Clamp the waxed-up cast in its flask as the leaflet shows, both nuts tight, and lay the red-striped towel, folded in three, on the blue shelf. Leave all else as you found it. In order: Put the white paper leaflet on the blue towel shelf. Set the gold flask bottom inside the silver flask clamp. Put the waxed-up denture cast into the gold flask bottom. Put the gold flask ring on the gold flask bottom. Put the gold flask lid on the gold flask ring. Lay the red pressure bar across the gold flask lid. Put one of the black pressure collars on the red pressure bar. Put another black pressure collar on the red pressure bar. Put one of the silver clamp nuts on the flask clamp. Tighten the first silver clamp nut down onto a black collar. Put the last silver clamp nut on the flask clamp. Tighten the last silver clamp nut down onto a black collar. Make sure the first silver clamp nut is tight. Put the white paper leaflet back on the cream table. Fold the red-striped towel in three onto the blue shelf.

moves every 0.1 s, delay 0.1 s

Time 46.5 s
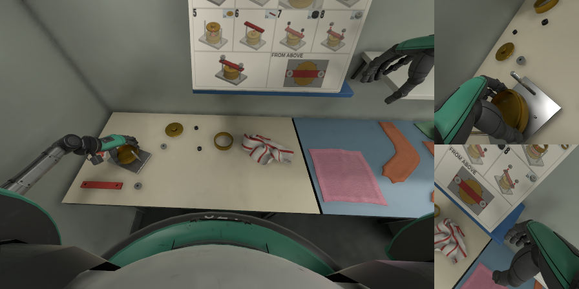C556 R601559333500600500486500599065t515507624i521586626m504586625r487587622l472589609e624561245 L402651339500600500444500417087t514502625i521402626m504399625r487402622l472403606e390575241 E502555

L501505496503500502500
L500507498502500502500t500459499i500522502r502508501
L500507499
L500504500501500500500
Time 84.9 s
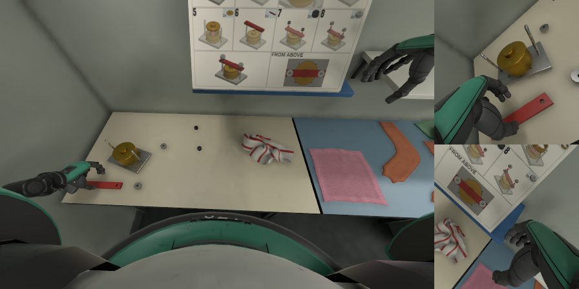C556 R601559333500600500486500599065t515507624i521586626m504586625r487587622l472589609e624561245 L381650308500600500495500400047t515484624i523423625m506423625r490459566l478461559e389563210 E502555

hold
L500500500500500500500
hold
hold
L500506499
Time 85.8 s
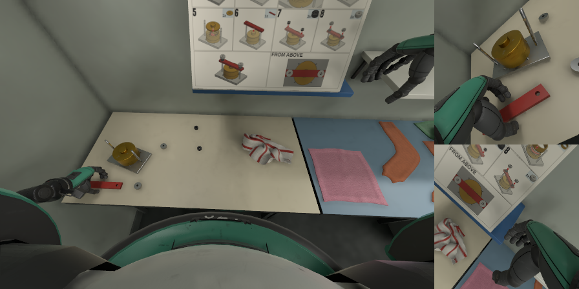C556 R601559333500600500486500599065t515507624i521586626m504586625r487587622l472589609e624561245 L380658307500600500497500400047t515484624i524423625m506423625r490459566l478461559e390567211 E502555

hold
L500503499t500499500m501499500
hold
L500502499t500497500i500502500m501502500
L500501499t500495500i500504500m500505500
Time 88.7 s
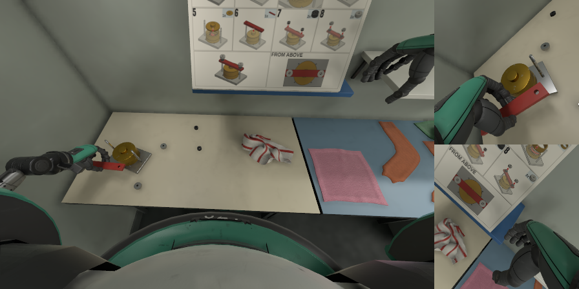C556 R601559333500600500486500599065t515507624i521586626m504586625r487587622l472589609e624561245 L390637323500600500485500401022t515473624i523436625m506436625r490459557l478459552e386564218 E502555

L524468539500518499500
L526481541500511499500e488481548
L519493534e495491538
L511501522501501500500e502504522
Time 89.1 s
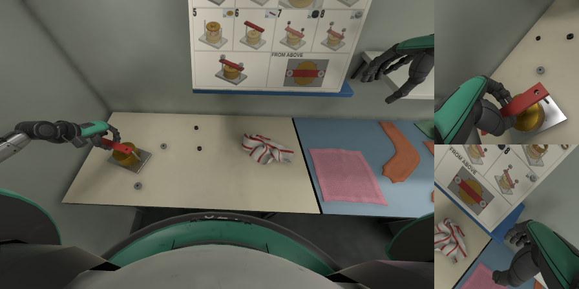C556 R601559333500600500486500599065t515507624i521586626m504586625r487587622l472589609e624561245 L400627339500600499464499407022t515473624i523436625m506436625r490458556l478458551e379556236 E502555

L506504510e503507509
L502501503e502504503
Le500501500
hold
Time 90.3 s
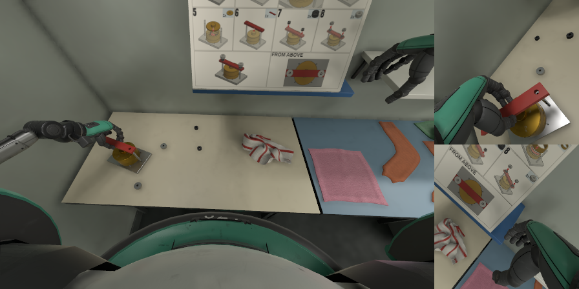C556 R601559333500600500486500599065t515507624i521586626m504586625r487587622l472589609e624561245 L400629340499600500462500407022t515473624i523436625m506436625r490458556l478458551e379555239 E502555

L500501500
L500506500
L500511500
L500514500
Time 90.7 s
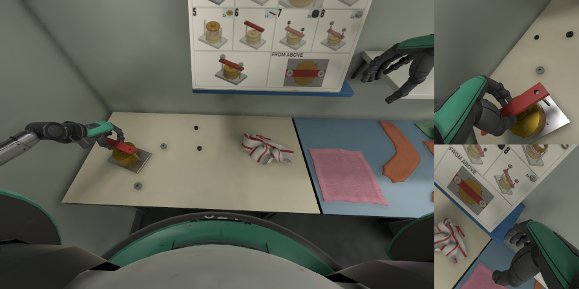C556 R601559333500600500486500599065t515507624i521586626m504586625r487587622l472589609e624561245 L400631340499600500462500407022t515473624i523436625m506436625r490458556l478458551e379555239 E502555

L500515500
L500514500
L500511499
L500507499
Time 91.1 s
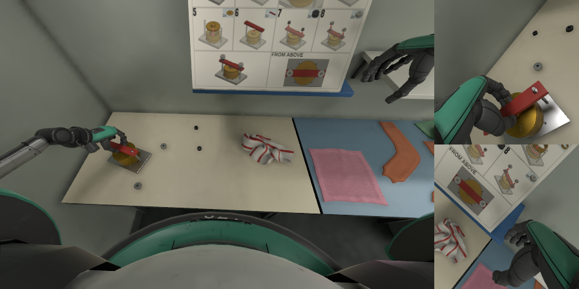C556 R601559333500600500486500599065t515507624i521586626m504586625r487587622l472589609e624561245 L400638340499600500462500407022t515473624i523436625m506436625r490458556l478458551e381560240 E502555

L500503500
hold
hold
L500500499t501477493i498511497m500512495r500499500
Lt500492498i499504499m500504498
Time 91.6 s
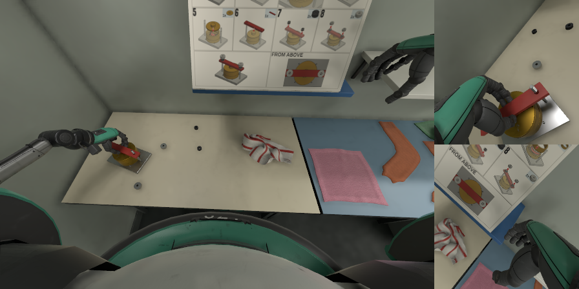C556 R601559333500600500486500599065t515507624i521586626m504586625r487587622l472589609e624561245 L400639340499600500462500407022t515473624i523436625m506436625r490458556l478458551e382562240 E502555

Lt500501500i500499500m500499500r500501500
Lt500501500r500501500
Lt500502500i500498500m500498500
Lt500502500i500498500m500498500
Lt500505500i500494500m500494500r500500501l500501501
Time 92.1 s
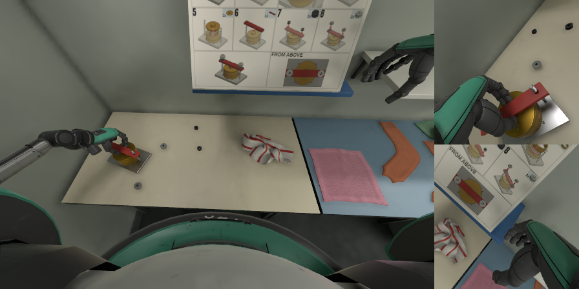C556 R601559333500600500486500599065t515507624i521586626m504586625r487587622l472589609e624561245 L400639340499600500462500407027t515475624i523433625m506433626r490459556l478458551e382562240 E502555

L500499500t500506500i500492500m500492500r500501504
Li500494500m500494500l500501504
Lt500502500r500501507l500501503
Ll501502506
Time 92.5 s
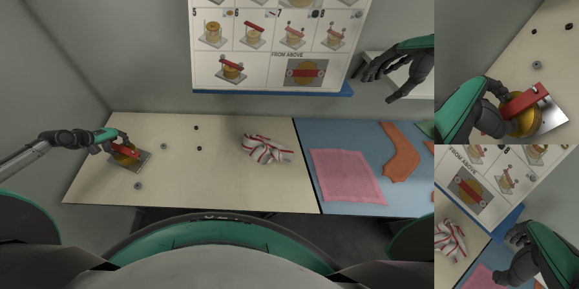C556 R601559333500600500486500599065t515507624i521586626m504586625r487587622l472589609e624561245 L400639340499600500462500407040t515481624i523426625m506426626r490460560l478459553e382562240 E502555

L500500500l501501504
Lr500500502l501501504
Lr500500502
L500498500
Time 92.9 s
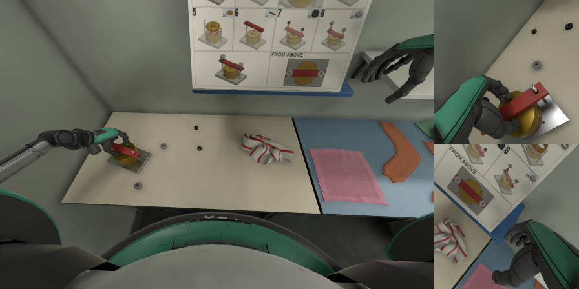C556 R601559333500600500486500599065t515507624i521586626m504586625r487587622l472589609e624561245 L400639340499600500462500407041t515481624i523425625m506426626r490460565l479461558e382562240 E502555

L500489500l500500501
L501479500
L508470501
L518467502500499500500
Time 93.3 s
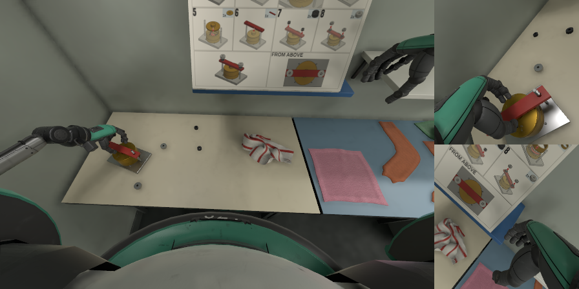C556 R601559333500600500486500599065t515507624i521586626m504586625r487587622l472589609e624561245 L401633340499600500462500407041t515481624i523425625m506426626r490460566l479461559e380559240 E502555

L536472505
L552481508500499499500
L560493510500498499500
L562504511
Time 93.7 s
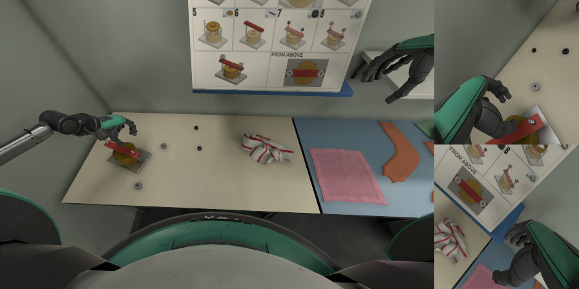C556 R601559333500600500486500599065t515507624i521586626m504586625r487587622l472589609e624561245 L414624342499600500463500407041t515481624i523425625m506426626r490460566l479461560e379556242 E502555

L558519510500498500500
L554531509500498500500
L551539508500498500500
L551539508501498500500
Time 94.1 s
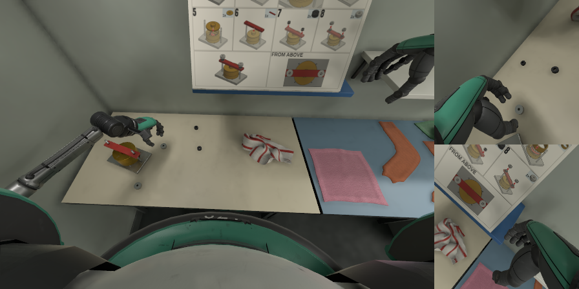C556 R601559333500600500486500599065t515507624i521586626m504586625r487587622l472589609e624561245 L442633347500600499466499406041t515481624i523425625m506426626r490460566l479461560e391575249 E502555

L553536508501498500500
L555531508500498500500
L556526509500498500500
L554522508
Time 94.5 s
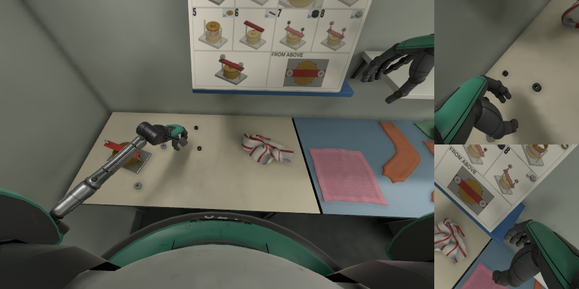C556 R601559333500600500486500599065t515507624i521586626m504586625r487587622l472589609e624561245 L464647350499600499469499405041t515481624i523425625m506426626r490460566l479461560e408589256 E502555

L543515506501499500500
L529510504
L513505502
L504502500500499499500
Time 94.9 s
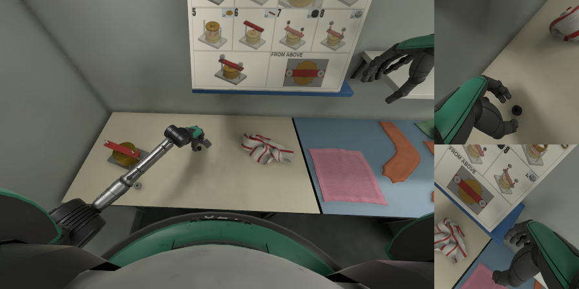C556 R601559333500600500486500599065t515507624i521586626m504586625r487587622l472589609e623561245 L481653353499600500470500405041t515481624i523425625m506426626r490460566l479461560e423595261 E502555

hold
L499500500500500500500
L499500500
L499505499
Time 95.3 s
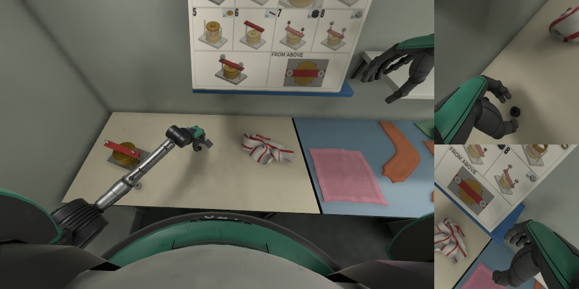C556 R601559333500600500486500599065t515507624i521586626m504586625r487587622l472589609e624561245 L481653353500600500471500404041t515481624i523425625m506426626r490460566l479461560e425596261 E502555

L500511499
L500514499
L500513500
L500508500
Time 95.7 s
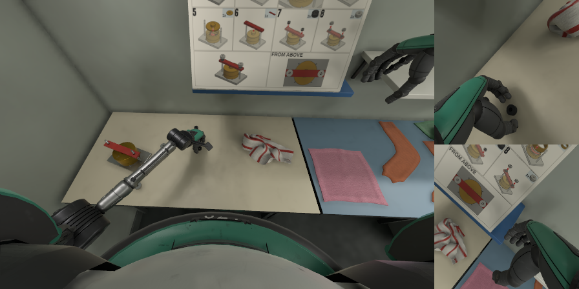C556 R601559333500600500486500599065t515507624i521586626m504586625r487587622l472589609e624561245 L481657353500600500471500404041t515481624i523425625m506426626r490460566l479461560e425596261 E502555

hold
Lt500499500
hold
Lt500497500i500503500m500503500
Lt500495500i500505500m500505500
hold
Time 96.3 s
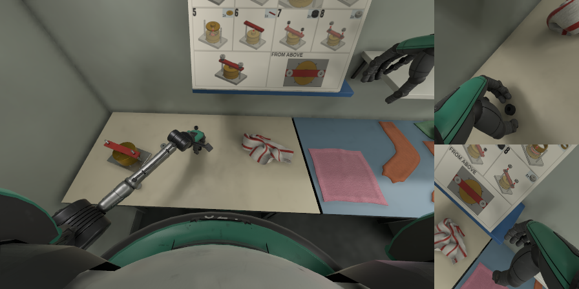C556 R601559333500600500486500599065t515507624i521586626m504586625r487587622l472589609e624561245 L481659353500600500471500404039t515481624i523427625m506427625r490460566l479461560e426596261 E502555

Lt500495500i500505500m500505500
Lt500495500i500505500m500505500
Lt500495500i500505500m500505500
Lt500494500i500505500m500505500
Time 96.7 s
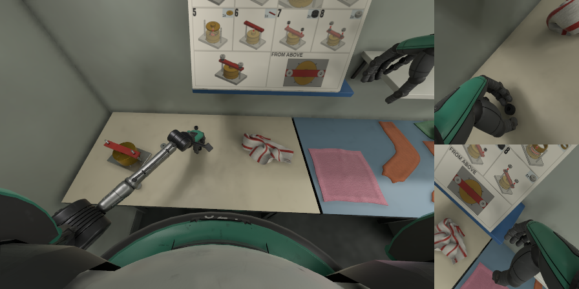C556 R601559333500600500486500599065t515507624i521586626m504586625r487587622l472589609e624561245 L481658353500600500471500404029t515477625i523433625m506434625r490460566l479461560e426596261 E502555

Lt500494500i500505500m500505500
Lt500493500i500505500m500505500
Lt500493500i500505500m500505500
Lt500493500i500505500m500505500
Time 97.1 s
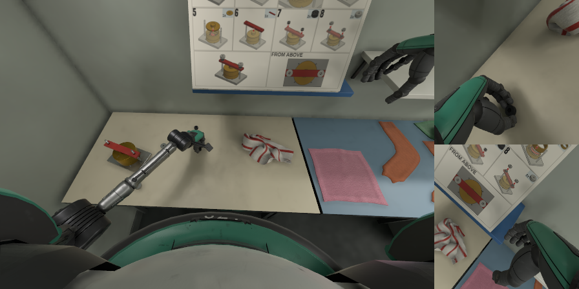C556 R601559333500600500486500599065t515507624i521586626m504586625r487587622l472589609e624561245 L481658353500600500471500404020t515474625i523438626m506439625r490460566l479461560e426596261 E502555

L499501500t500497499i500506500m500501500
Lt500495499i500502500m500502499
Lt501490498i500502499m500504498
Lt501486497i499503498m500506498r500500497l500499498
Lt501483495i499505497m500507497l501500497
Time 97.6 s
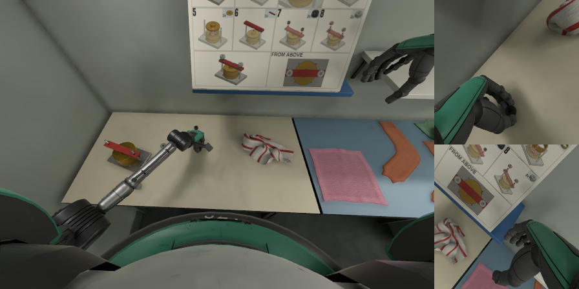C556 R601559333500600500486500599065t515507624i521586626m504586625r487587622l472589609e624561245 L481658353500600500471500404015t515472625i524442626m506441626r490460566l479461560e426596261 E502555

Li499506498r500500497l501500497
Lt501486496r500500497l501499497
Lr500500497l501500498
Li498507498r500500497l500500498
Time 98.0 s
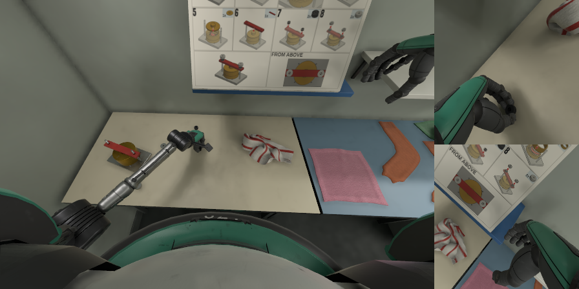C556 R601559333500600500486500599065t515507624i521586626m504586625r487587622l472589609e624561245 L481658353500600500471500404013t515470625i524442626m506441626r490460562l479461556e426596261 E502555

Lr500500497l500500498
hold
Lr500499497l500499498
hold
L500501500
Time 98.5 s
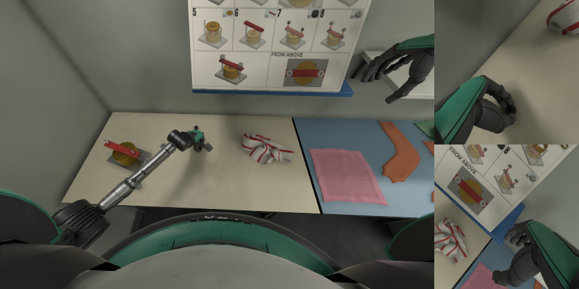C556 R601559333500600500486500599065t515507624i521586626m504586625r487587622l472589609e624561245 L481658353500600500471500404013t515470625i524442626m506441626r491460558l479460553e426596261 E502555

L500502500r499499499l500499499
L500503500
hold
Lr500498499l500499499
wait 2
L499492500
L496481499
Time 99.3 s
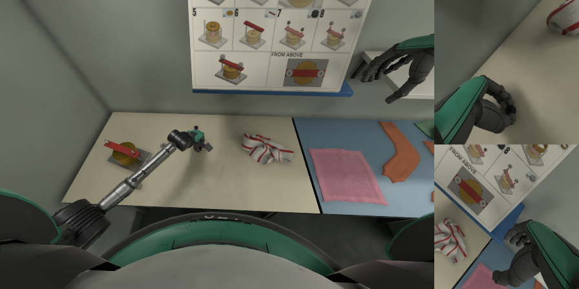C556 R601559333500600500486500599065t515507624i521586626m504586625r487587622l472589609e624561245 L481658353500600500471500404013t515470625i524442626m506441626r490457556l478458551e426596261 E502555

L482473496500498500500
L466472491500496500500
L455473487500495500500
L450475486500495500500
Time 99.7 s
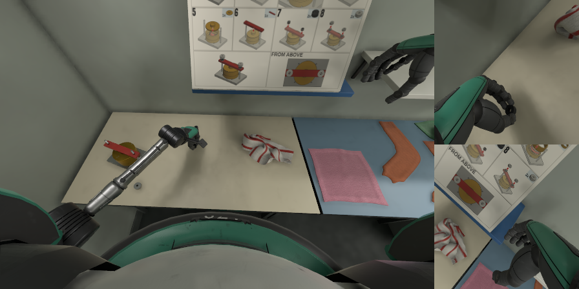C556 R601559333500600500486500599065t515507624i521586626m504586625r487587622l472589609e623561245 L474649351500600500474500404013t515470625i524442626m506441626r490457556l478458551e419594257 E502555

L450474487500494500500
L452471488500494500500
L453469488499494500500
L452469487499494500500
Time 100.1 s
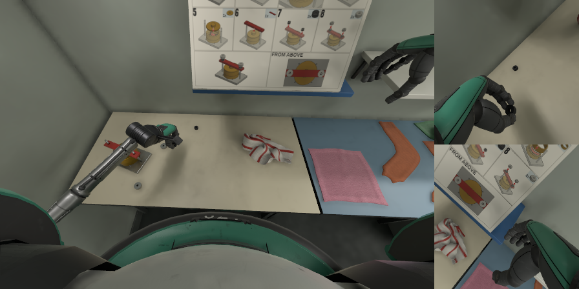C556 R601559333500600500486500599065t515507624i521586626m504586625r487587622l472589609e624561245 L453638345500600501482501402013t515470625i524442626m506441626r490457556l478458551e404588249 E502555

L450474487499494500500
L448481486500494500500
L447489486500495500500
L450496487499495500500
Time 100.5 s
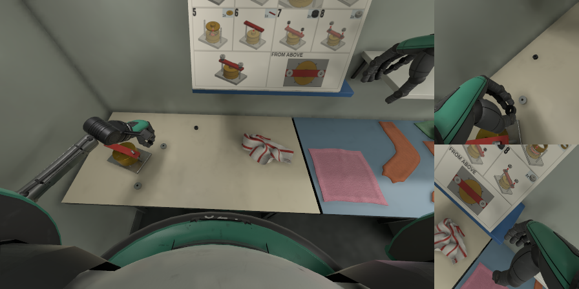C556 R601559333500600500486500599065t515507624i521586626m504586625r487587622l472589609e624561245 L432627340500600500491500400013t515470625i524442626m506441626r490457556l478458551e390576240 E502555

L462502491499496501500e487478485
L476505494500497501500
L489503498
L497502499
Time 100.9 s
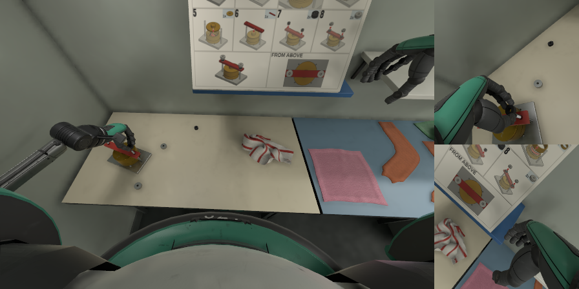C556 R601559333500600500486500599065t515507624i521586626m504586625r487587622l472589609e624561245 L416627336500600500496500400013t515470625i524442626m506441626r490457556l478458551e384567232 E502555

hold
hold
L502502498
L503504497
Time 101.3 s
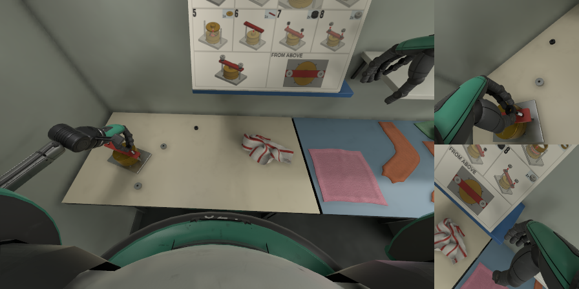C556 R601559333500600500486500599065t515507624i521586626m504586625r487587622l472589609e624561245 L415627335500600500497500400013t515470625i524442626m506441626r490457556l478458551e384566232 E502555

L503510497
L501515498
L500517499
L500517500
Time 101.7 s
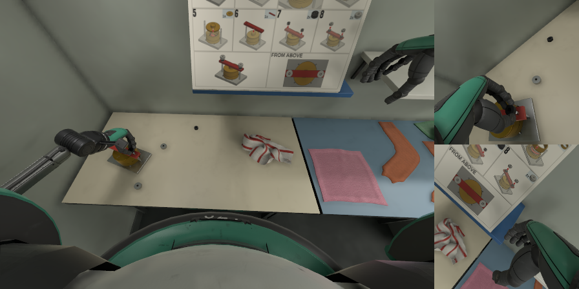C556 R601559333500600500486500599065t515507624i521586626m504586625r487587622l472589609e624561245 L415632334500600500497500400013t515470625i524442626m506441626r490457556l478458551e385568231 E502555

L500513500
L500509500
hold
hold
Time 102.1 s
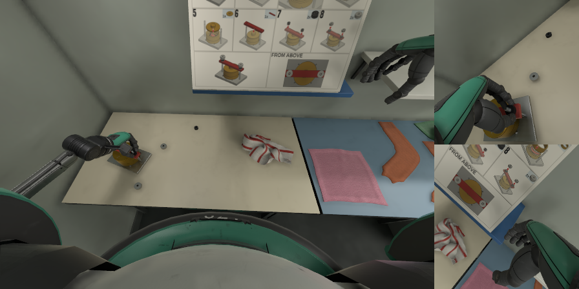C556 R601559333500600500486500599065t515507624i521586626m504586625r487587622l472589609e624561245 L416637334500600500497500400013t515470625i524442626m506441626r490457556l478458551e387571231 E502555

hold
hold
Lt501493499i499504499m500504499
Lt500501500i500501500m500501500
Li500499500m500499500
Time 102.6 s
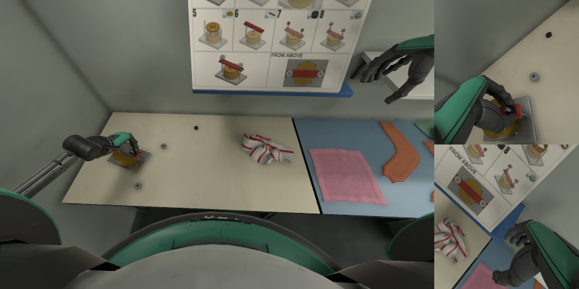C556 R601559333500600500486500599065t515507624i521586626m504586625r487587622l472589609e624561245 L416637334500600500497500400014t515470625i524442626m506441626r490457556l478458551e387571231 E502555

Lt500501500i500498500m500498500
Lt500501500i500497500m500497500
Lt500502500i500497500m500496500
Lt500507499i500490499m500489499r500502504l500502503
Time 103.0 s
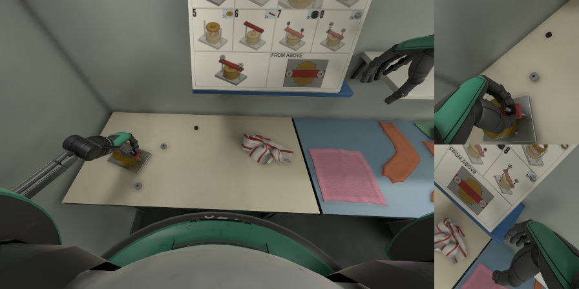C556 R601559333500600500486500599065t515507624i521586626m504586625r487587622l472589609e624561245 L416637334500600500497500400018t515473625i524440626m506440626r490457556l478458551e387571231 E502555

Lt500510499i500486499m500482499r500501504l500501503
Lt500507499m500483499r500502507l501502506
Lt500503500i500494500m500493500l500501504
Lm500501501r500500504l500500503
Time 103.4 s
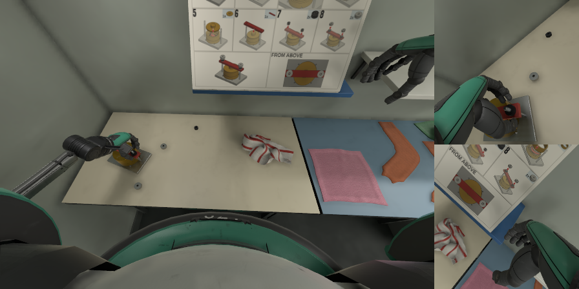C556 R601559333500600500486500599065t515507624i521586626m504586625r487587622l472589609e624561245 L416637334500600500497500400041t514481624i524427625m506424624r490459560l478459554e387571231 E502555

Lm500504501r500500502l500500502
Lr500500502
hold
L500495500r500500502l501500501
